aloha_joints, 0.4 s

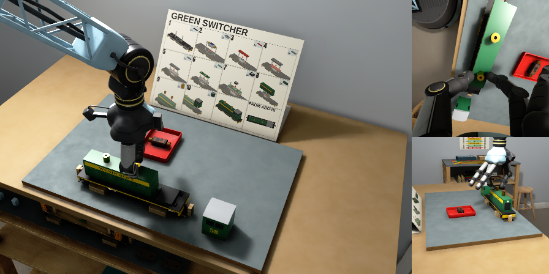R joints 49 30 -2 103 1 46 -42, 479 -505 131, 0 -1 -100, 99 -15 0, 25, tips 0 -25 176, 30 124 158, 0 23 178, -30 124 157. Torso joints 506. Camera -246 -617 857, 75 -5 -66, -2 -100 5
[0.856, 0.532, -0.027, 1.799, 0.011, 0.803, -0.735, 0.16, 0.000, -0.025, 0.176, 0.030, 0.124, 0.158, 0.000, 0.023, 0.178, -0.030, 0.124, 0.157, 0.506]

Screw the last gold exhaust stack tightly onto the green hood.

[1.006, 0.538, 0.166, 1.798, -0.118, 0.804, -1.421, 0.17, 0.000, -0.026, 0.176, 0.030, 0.125, 0.157, 0.000, 0.023, 0.178, -0.030, 0.124, 0.157, 0.506]
